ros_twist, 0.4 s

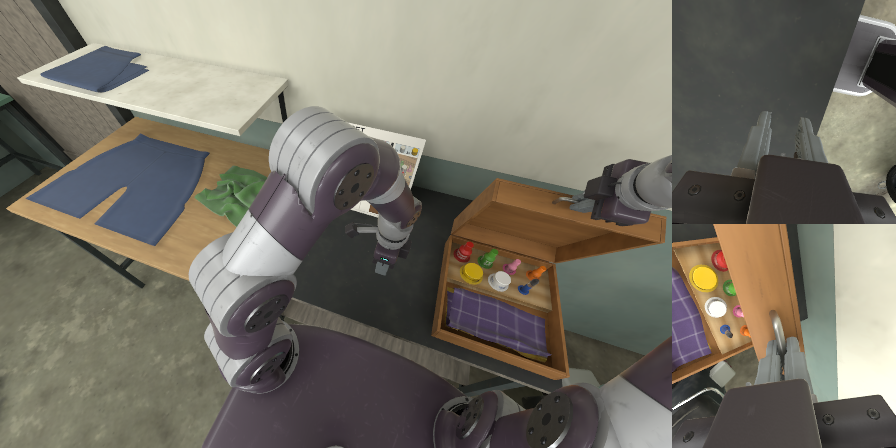R 511 -307 391, 54 1 -84, 84 1 54, 8. L 359 29 181, 0 0 -100, -100 -1 0, 28. Base. Head 21 54. Camera 11 25 799, 55 21 -81, 36 -93 0

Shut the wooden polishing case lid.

right_twist: {linear: {x: -0.193, y: 0.000, z: -0.094}, angular: {x: -0.01, y: 0.31, z: -0.01}}
right_gripper: {position: 0.007}
left_twist: {linear: {x: 0.000, y: 0.000, z: 0.000}, angular: {x: 0.00, y: 0.00, z: 0.00}}
left_gripper: {position: 0.028}
cmd_vel: {linear: {x: 0.000, y: 0.000}, angular: {z: 0.000}}
head: {pan: 0.00, tilt: 0.00}
